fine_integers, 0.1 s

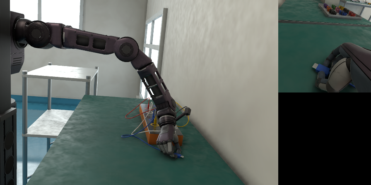R -56 -680 -1, -24 -44 -87, -87 50 -1, 5, tips 16 25 91, 15 49 93, 6 36 56, -8 34 51, -17 33 46. Base. Camera -859 -510 376, 98 -2 -20, -1 -100 9
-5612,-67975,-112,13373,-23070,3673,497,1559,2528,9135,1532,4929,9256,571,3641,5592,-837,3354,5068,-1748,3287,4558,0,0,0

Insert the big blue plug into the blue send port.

-6094,-67201,1330,13323,-23116,3642,0,1857,5247,7145,2253,2168,6768,571,3638,5352,-844,3362,4955,-1731,3283,4444,-1,10,-3
